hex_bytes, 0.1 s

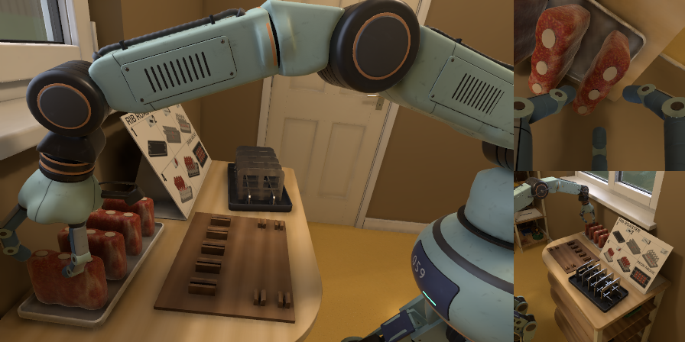R -276 311 336, -29 95 4, -8 1 -100, 60, tips 0 -38 147, 33 19 147, -33 19 147. Base. Camera 435, 4 40 92, 99 -10 0

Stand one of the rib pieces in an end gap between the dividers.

81A801863800800800936800800800800800800800800800800800800
